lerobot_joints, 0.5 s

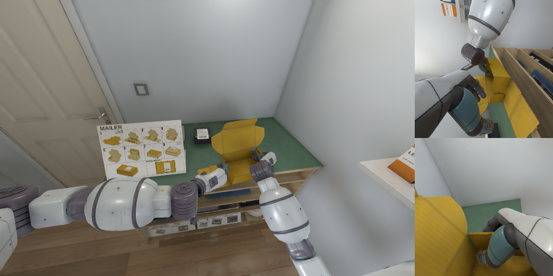R joints 14 19 0 113 -24 -71 110, 677 -427 917, 76 3 -64, 7 -100 4, 29, tips 21 33 154, 30 82 155, 6 83 154. L joints 77 35 -98 129 -10 -56 22, 551 -113 1000, 83 -5 -56, -7 98 -19, 56, tips 21 -19 153, 30 -96 154, 6 -96 155. Torso joints 540. Base. Camera 150 -15 1530, 77 -14 -62, -18 -98 0
{"right_j1.pos": 13.8, "right_j2.pos": 19.1, "right_j3.pos": -0.2, "right_j4.pos": 113.4, "right_j5.pos": -24.3, "right_j6.pos": -70.6, "right_j7.pos": 109.6, "right_grip.pos": 24, "right_thumb_x.pos": 20.7, "right_thumb_y.pos": 33.2, "right_thumb_z.pos": 153.6, "right_index_x.pos": 29.6, "right_index_y.pos": 82.3, "right_index_z.pos": 154.9, "right_middle_x.pos": 5.9, "right_middle_y.pos": 83.0, "right_middle_z.pos": 154.4, "left_j1.pos": 76.5, "left_j2.pos": 34.9, "left_j3.pos": -97.6, "left_j4.pos": 129.4, "left_j5.pos": -10.2, "left_j6.pos": -56.0, "left_j7.pos": 21.6, "left_grip.pos": 47, "left_thumb_x.pos": 21.2, "left_thumb_y.pos": -19.5, "left_thumb_z.pos": 153.0, "left_index_x.pos": 29.8, "left_index_y.pos": -96.3, "left_index_z.pos": 154.5, "left_middle_x.pos": 5.8, "left_middle_y.pos": -96.2, "left_middle_z.pos": 154.7, "t1.pos": 540.1, "forward.pos": 0.0, "left.pos": 0.0, "turn_left.pos": 0.0}

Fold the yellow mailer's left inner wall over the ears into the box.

{"right_j1.pos": 14.3, "right_j2.pos": 18.6, "right_j3.pos": -0.7, "right_j4.pos": 113.1, "right_j5.pos": -26.3, "right_j6.pos": -70.3, "right_j7.pos": 110.4, "right_grip.pos": 24, "right_thumb_x.pos": 21.0, "right_thumb_y.pos": 33.8, "right_thumb_z.pos": 153.3, "right_index_x.pos": 29.6, "right_index_y.pos": 82.4, "right_index_z.pos": 154.9, "right_middle_x.pos": 6.0, "right_middle_y.pos": 82.3, "right_middle_z.pos": 154.4, "left_j1.pos": 65.9, "left_j2.pos": 34.8, "left_j3.pos": -106.6, "left_j4.pos": 132.1, "left_j5.pos": -36.1, "left_j6.pos": -77.5, "left_j7.pos": 15.0, "left_grip.pos": 48, "left_thumb_x.pos": 21.4, "left_thumb_y.pos": -19.2, "left_thumb_z.pos": 153.3, "left_index_x.pos": 29.8, "left_index_y.pos": -96.5, "left_index_z.pos": 154.9, "left_middle_x.pos": 5.8, "left_middle_y.pos": -96.3, "left_middle_z.pos": 154.7, "t1.pos": 539.3, "forward.pos": 0.0, "left.pos": 0.0, "turn_left.pos": 0.0}
